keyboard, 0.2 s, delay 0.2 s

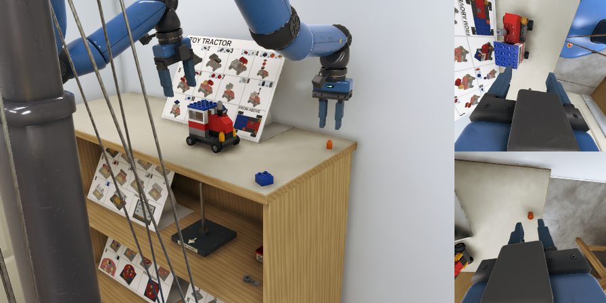R 270 385 1182, -1 100 0, 90 0 -44, 31. L -134 278 1202, 12 99 9, -66 14 -73, 73. Base. Camera 458, -1 36 93, 100 3 0

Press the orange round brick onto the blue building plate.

L> a31 f11 s28 i3 e1 l3
